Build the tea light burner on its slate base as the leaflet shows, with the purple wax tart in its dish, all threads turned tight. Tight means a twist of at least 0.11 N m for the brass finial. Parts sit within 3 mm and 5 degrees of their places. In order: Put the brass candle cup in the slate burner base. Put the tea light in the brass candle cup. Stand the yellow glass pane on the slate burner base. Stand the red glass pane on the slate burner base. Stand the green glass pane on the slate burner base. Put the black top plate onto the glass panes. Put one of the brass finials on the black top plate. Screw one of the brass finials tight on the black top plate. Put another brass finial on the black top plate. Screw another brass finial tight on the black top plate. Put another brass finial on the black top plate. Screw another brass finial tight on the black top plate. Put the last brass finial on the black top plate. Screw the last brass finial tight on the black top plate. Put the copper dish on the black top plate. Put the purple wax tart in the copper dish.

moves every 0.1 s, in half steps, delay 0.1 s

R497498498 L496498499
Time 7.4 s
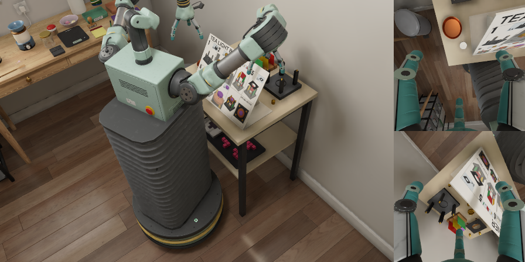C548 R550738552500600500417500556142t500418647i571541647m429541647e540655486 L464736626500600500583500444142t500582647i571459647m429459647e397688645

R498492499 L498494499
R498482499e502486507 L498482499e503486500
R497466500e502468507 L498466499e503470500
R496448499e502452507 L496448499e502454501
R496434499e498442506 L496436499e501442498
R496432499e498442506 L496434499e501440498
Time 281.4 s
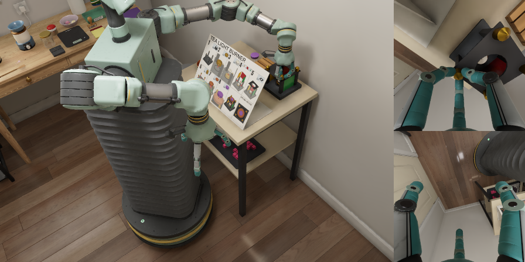C548 R483708416500600500522500598142t500418647i571541647m429541647e418624402 L575772573501600499483501598013t500513646i514491646m488493646e514696606

L497498502502656499500
L495498503502654499500
L495498503502654499500
L495498503500656500500
L495498503501656502500
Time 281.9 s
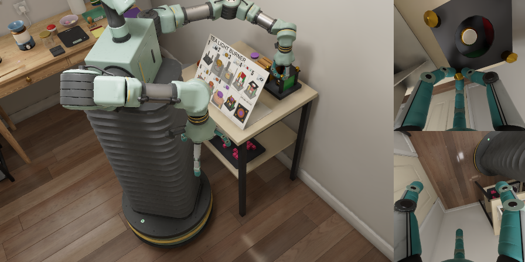C548 R483708416500600500522500598142t500418647i571541647m429541647e418624402 L575772573501600500574500568013t500513646i513491646m487494646e514693606

L496498505503656501500
L496498505502654499500t501487494i486512491m518507490
L496498505502654499500
L496498505500654500500
L497498507500656500500
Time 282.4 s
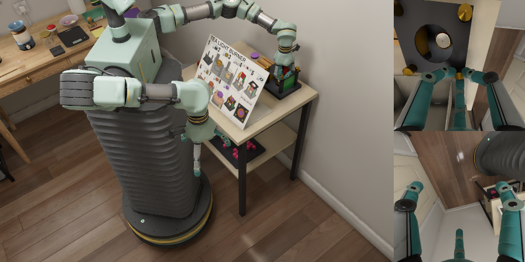C548 R483708416500600500522500598142t500418647i571541647m429541647e417624402 L575772572500600500589500454013t500514647i513492646m487494646e515692605

L497498507500656500500
L497498507502656499500
L497498507502656499500
L499498505502656499500
L499498505500654500500
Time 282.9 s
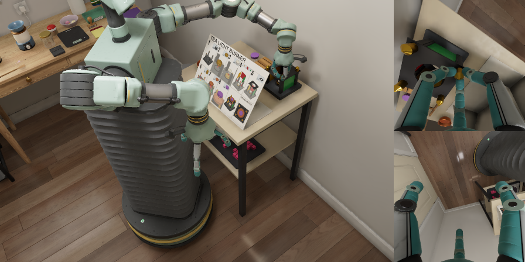C548 R483708416500600500522500598142t500418647i571541647m429541647e418624402 L575772572500600500497500400013t500514647i514493646m487494646e515690605

L499498505500654500500
L499498505502646499500
L499498505502606499500
hold
L498498504500522500500
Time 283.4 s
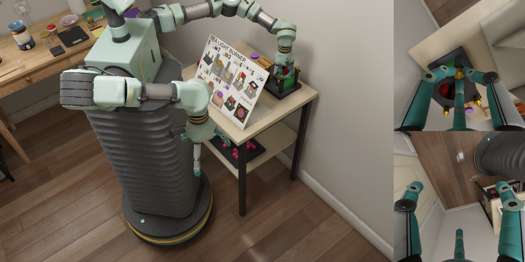C548 R483708416500600500522500598142t500418647i571541647m429541647e418624402 L575772573500600500418500442013t500514647i514493646m488494646e515689604

hold
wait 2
Lt500493497i492505496m508504496
L499498503500496500500t500499500i499500500m501500500
Lt500502500i501499500m499499500
L499500503500488500500t500503500i502499500m498499500
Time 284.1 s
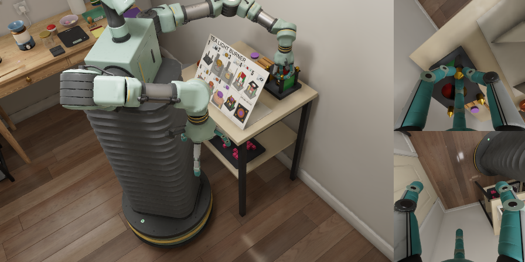C548 R483707416500600500522500598142t500418647i571541647m429541647e418624402 L575772573500600500413500450015t500515647i515493647m488493647e515689604

L498500501500448500500t500503499i503498499m497498499
L498498501500402500500t500504500i503498500m496497500
L497498499500366500500t500504499i502498500m496498500
L496496500500352500500t500502499i500499500
L496496500500346500500
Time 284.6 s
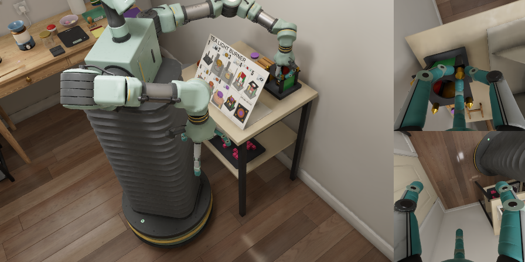C548 R483707416500600500522500598142t500418647i571541647m429541647e418624402 L575772573500600500443500418025t500521647i519490646m484490646e515690604

L496496500500346500500t500499500
L497498502500346500500
L497498499500346500500
L498498501500344500500
L498496501500344500500
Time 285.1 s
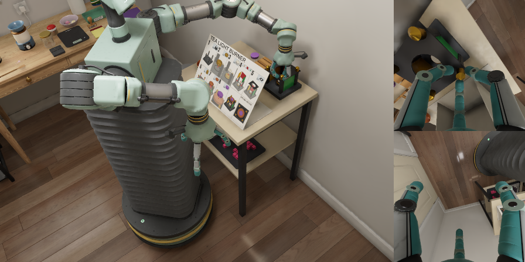C548 R483707416500600500522500598142t500418647i571541647m429541647e418624402 L575772573500600500538500407026t500521646i518490646m482490646e515691605

L496496500500344500500
L496498500500346500500
L496498500500346500500e504502491
L497498499500346500500
L498496501500346500500
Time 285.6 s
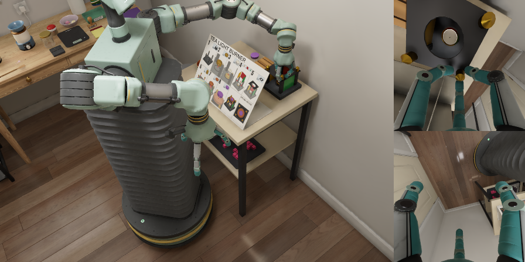C548 R483707416500600500522500598142t500418647i571541647m429541647e418624402 L575772573500600499600500493026t500521646i518490646m482490646e514693605

L497498499500346500500
L498498501500346500500
L497498499500346500500
L497498502500346500500
L496496500500344500500
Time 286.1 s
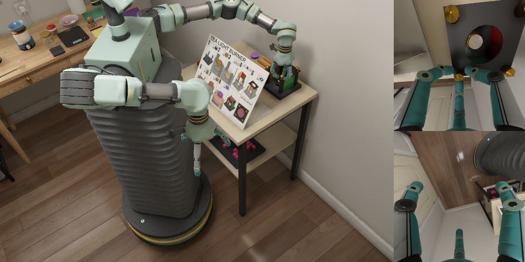C548 R483708416500600500522500598142t500418647i571541647m429541647e418623402 L575772573500600500541500591026t500521646i518490646m482490646e514694605

L497496502500344500500
L496498500500346500500
L498498501500346500500
L497498499500354500500
L497496499500394500500
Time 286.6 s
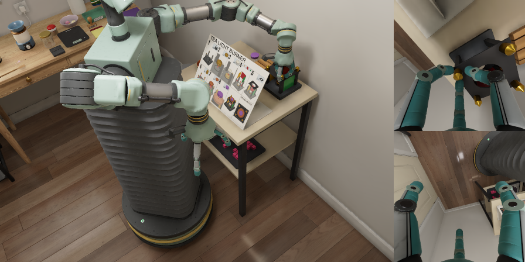C548 R483707416500600500522500598142t500418647i571541647m429541647e418623402 L575772573500600500437500578026t500521646i518490646m482490646e514696606

L496498500500442500500
hold
hold
L498496501
hold
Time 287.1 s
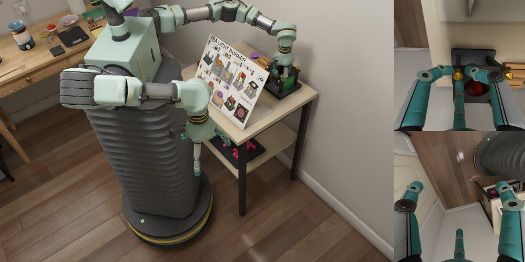C548 R483707416500600500522500598142t500418647i571541647m429541647e418623402 L575772573500600500409500541026t500521646i518490646m482490646e514697606

hold
Lt500496500i496502500m504502500
hold
Lt500496500i496502500m504502500
Lt500496500i500499500m504502500
Lt500496500m504502500
Lt500501500m504502500
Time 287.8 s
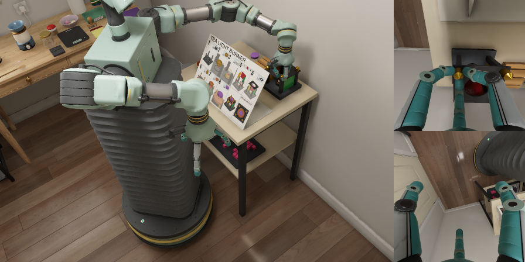C548 R483707416500600500522500598142t500418647i571541647m429541647e418623402 L575772573500600500409500541018t500516646i516491647m486492646e514697606

Lt500496498i492505497m505503497
Lt500491496i487508494m510506494
Lt500491496i487508494m510506493
Li488507494
L496496500499526498500
L496496500499574498500
L496496500500618500500
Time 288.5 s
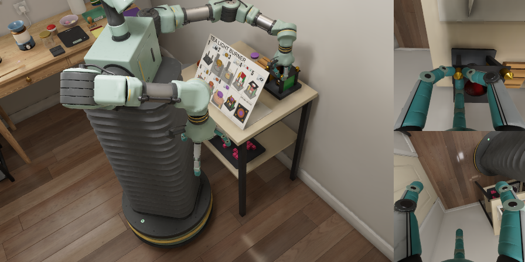C548 R483707416500600500522500598142t500418647i571541647m429541647e418623402 L575772573500600500410500543014t500514646i515491646m488494646e514697606

L497496502500644500500
L497496502500652500500t500492496i489509494m512505494
L496496500500654500500t500491495i488510492m514506492
L496496500502654499500t500490495i486511491m516507491
L494496501502654499500t500489495i486512491m517507491
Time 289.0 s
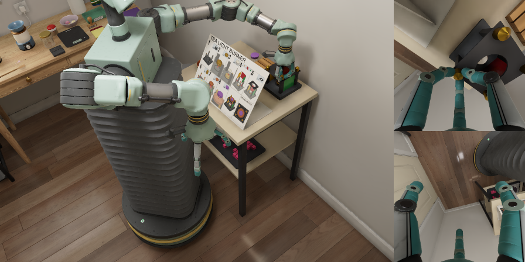C548 R483708416500600500522500598142t500418647i571541647m429541647e418623402 L575772573500600500472500596014t500513646i514490646m487494646e514695606

L494496501500656500500
L495496503500656500500
L495496503500656500500
L493496504502654499500
L494496506502654499500
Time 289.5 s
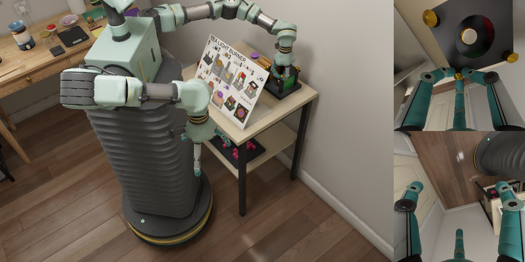C548 R483708416500600500522500598142t500418647i571541647m429541647e418623402 L575773572500600499574500567013t500513646i513490646m487494646e514693605

L494496506502656499500
L495496508500656500500
L495496508500656500500
L497496507502654499500t499488494i487511492m517505491
L497496507502654499500
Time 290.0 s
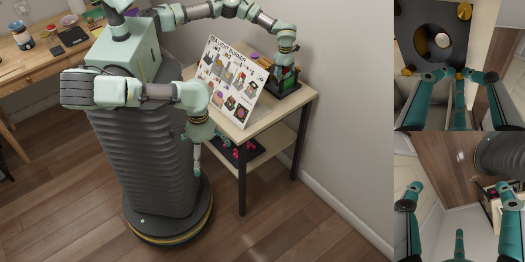C548 R483708416500600500522500598142t500418647i571541647m429541647e418623402 L575773572500600499588499453013t500514646i513491646m487495646e515691605

L498496508502654499500
L498496508502656499500
L500496507502656499500
L500496507502656499500
L501496506500654500500
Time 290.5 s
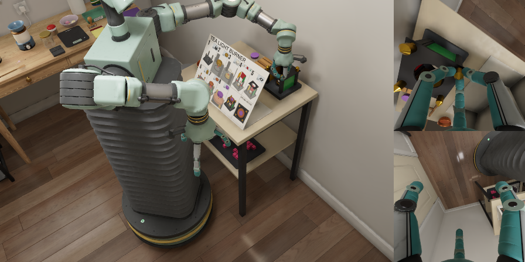C548 R483708416500600500522500598142t500418647i571541647m429541647e418623402 L574773572500600500508500400013t500514646i514492646m488494646e515690604

L500496504500654500500
L500496504500628500500
L500496504502582499500t499488493i485510491m516505492
L499496503
hold
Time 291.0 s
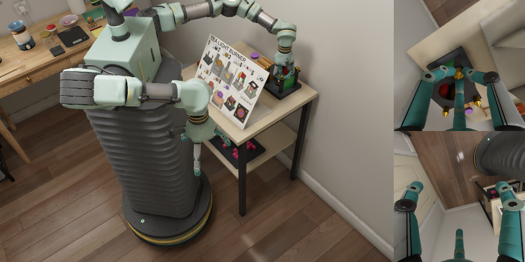C548 R483707416500600500522500598142t500418647i571541647m429541647e418623402 L574773573500600500418500442013t500514646i515492646m489494646e515689604

hold
hold
L499496503499498498500t499490495i488507493m511504494
Lt500497498i496502498m504501498
L499496503500496500500t500501500i501500500m499500500
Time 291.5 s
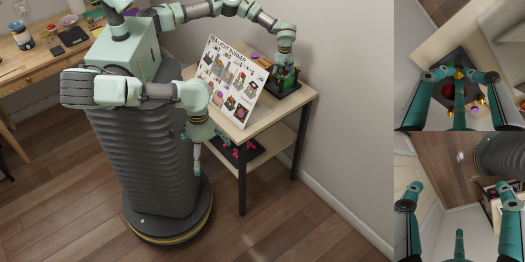C548 R483707416500600500522500598142t500418647i571541647m429541647e418623402 L574773573500600500413500451013t500514646i515492646m489494646e515689604

L498496501500486500500t500502500i502499500m498499500
L498496501500446500500t500503500i502498500m497498500
L498498501500402500500i502498500
L497498502500366500500i501499500
L496498500500352500500m499499500
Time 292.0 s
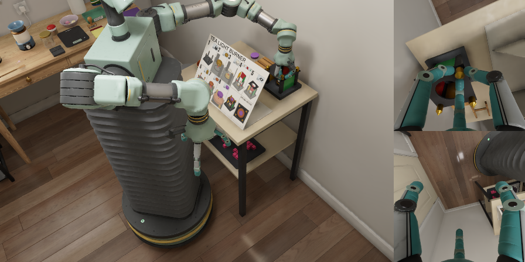C548 R483707416500600500522500598142t500418647i571541647m429541647e418623402 L575772573500600500435500424022t500519646i518490647m485492646e515689604

L497496499499346498500
L497496499499346498500
L498498501500346500500
L497498502500346500500
L497498502500346500500m498499500
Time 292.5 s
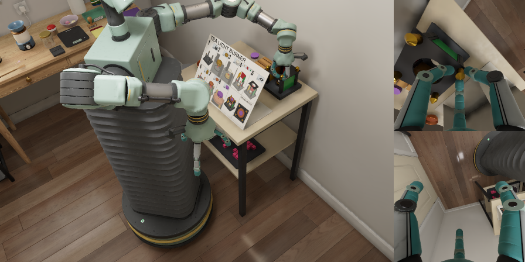C548 R483707416500600500522500598142t500418647i571541647m429541647e418623402 L575772573500600500538500407022t500519646i518490647m485492646e515690604

L496498500500346500500t500501500
L496496500500346500500m498499500
L497496502500344500500m499499500
L498496501499344498500
L497498499499346498500
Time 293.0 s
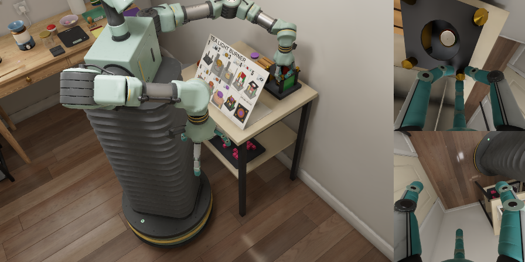C548 R483707416500600500522500598142t500418647i571541647m429541647e418623402 L575772573500600500598500482024t500520646i518490647m483490646e515692605

L497498499500346500500i500499500
L497498499500346500500
L498496501500344500500
L497498499500346500500t500501500
L496498500500346500500
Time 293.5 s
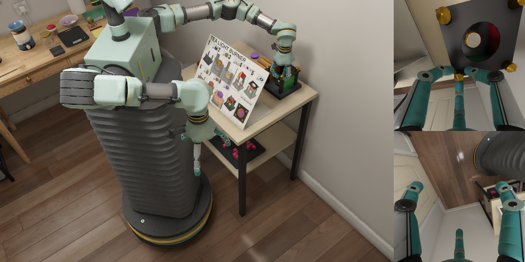C548 R483707416500600500522500598142t500418647i571541647m429541647e418623402 L575772573501600500551500586025t500520646i518489647m483490646e514694605

L496498500500346500500e504508491
L497496502499346498500
L498496501499344498500
L498496501499344498500
L498498501498354501500
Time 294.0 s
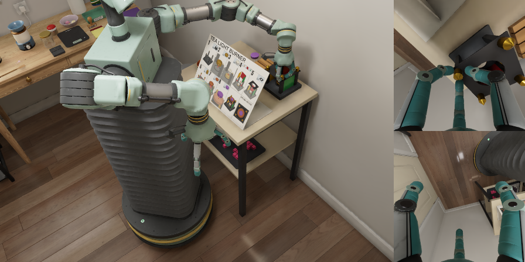C548 R483708416500600500522500598142t500418647i571541647m429541647e418623402 L575772573501600500455500590025t500521646i518489647m483490646e514696606

L497498502498394501500
hold
hold
hold
hold
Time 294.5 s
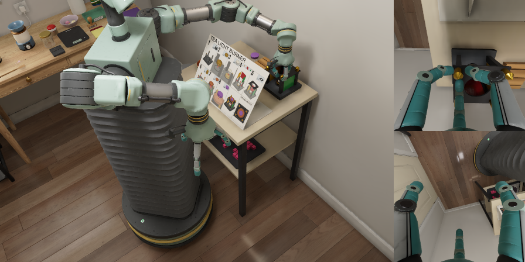C548 R483707416500600500522500598142t500418647i571541647m429541647e418623402 L575773573500600500409500541025t500521646i518489647m483490646e514698606

hold
Lt500496500i496503500m504502500
hold
Lt500496500i496503500
Lt500496500i500500499m504502500
Lt500496500i500500499m504502500
Lt500496500m504502500
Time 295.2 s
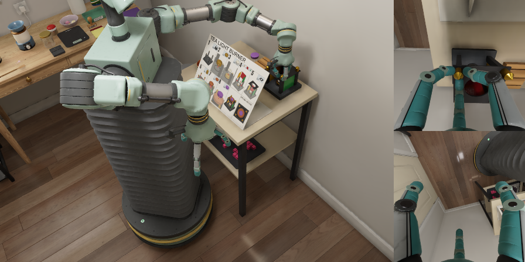C548 R483707416500600500522500598142t500418647i571541647m429541647e418623402 L575772573500600500409500541018t500516646i516491647m486492646e514698606

Lt500498499i494504498m503502498
Lt500494496i487508494m509506494
L497498499t500489493i482511490m514509490
Lt500490495i485509492m513507492
L496496500500526500500t500493497i488506494m510505495
L496496500500574500500
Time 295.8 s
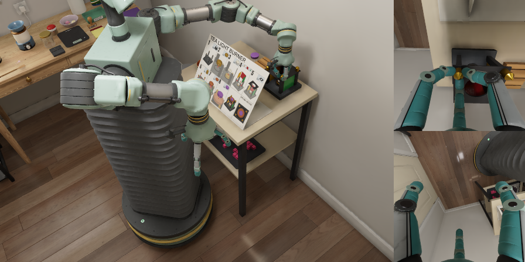C548 R483708416500600500522500598142t500418647i571541647m429541647e418623402 L575773573500600500409500541014t500514646i515492646m489494646e514698606

L496496500502618499500i488507494
L497496502502642499500t500492496m511505493
L497496502500652500500t500491495i487510492m513506492
L497496502500654500500t500490495i485511491m515507491
L496496500500656500500t500490495m516508491
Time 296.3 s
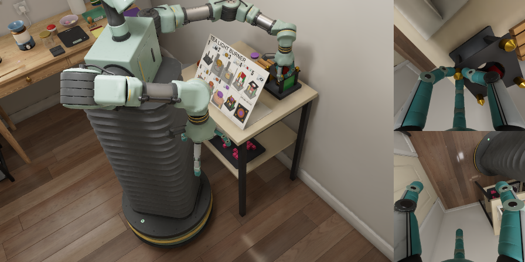C548 R483708416500600500522500598142t500418647i571541647m429541647e418623402 L575773573501600500461500592014t500514645i514491646m488493646e514696606

L494496501502654499500
L495496503502656499500m517507491
L495496503500656500500
L495496503500656500500
L495496503500654500500
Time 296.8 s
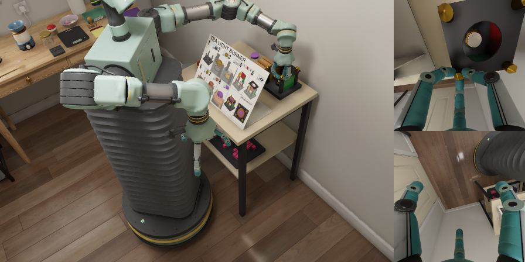C548 R483708416500600500522500598142t500418647i571541647m429541647e418623402 L575773572501600500566500575013t500514645i513491646m487494646e514694605

L494496506502654499500
L494496506502654499500
L494496506502656499500
L497496507502656499500i487511492m518505491
L497496507502656499500
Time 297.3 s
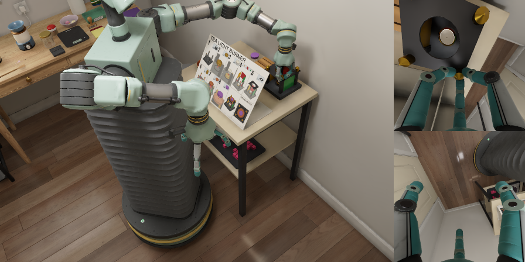C548 R483708416500600500522500598142t500418647i571541647m429541647e418623402 L575773572500600499599500485013t500514646i513492646m487494646e515692605

L498496508500654500500
L500496507500654500500
L500496507500654500500
L500496507502656499500
L499496505502656499500
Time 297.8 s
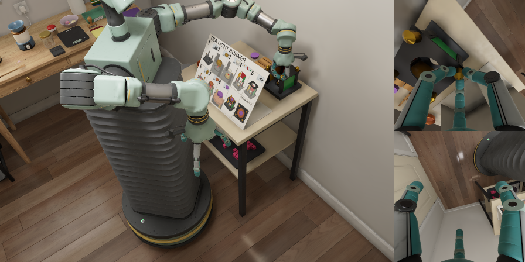C548 R483708416500600500522500598142t500418647i571541647m429541647e418623402 L574773572500600500520500402013t500515646i514493646m488494646e515691604

L500496504502656499500
L500496504500654500500
L499496503499628498500
L499496503499582498500
hold
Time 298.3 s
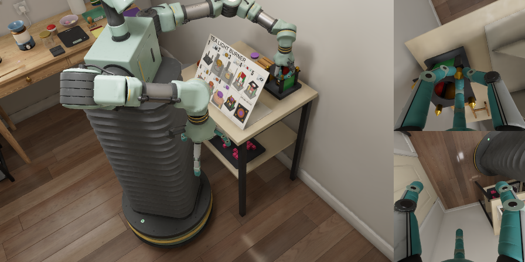C548 R483707416500600500522500598142t500418647i571541647m429541647e418623402 L574773573500600500422500437013t500515646i515493646m489494646e515689604

Lt500490495i487507493m513503493
Lt500488494i485508492m514504492
Li484509491m515505491
Lt500491496i488507494m512504494
L498496501500498500500t500497499i496502498m504501498
L498496501500496500500t500501500i501500500m499500500
Lt500502500i502499500m498499500
